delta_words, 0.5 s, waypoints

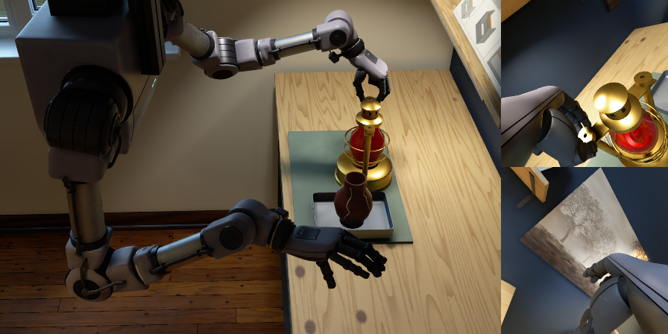R 172 929 851, 62 72 -32, 70 -69 -20, 96, tips 15 -12 123, 26 105 124, 5 106 125, -16 106 122, -40 102 103. L 304 999 1556, -1 100 1, -94 -1 33, 19, tips 17 -30 124, 22 -65 125, 5 -65 125, -11 -40 61, -27 -38 55. Base. Camera 1230, -1 62 78, 100 2 0

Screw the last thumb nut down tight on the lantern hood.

R right 1 tipaway 0 L up 1 away 1 tipnear 1 cw 19 open 2t500501499i500499500m500499500r500500500l500500500 B500500500
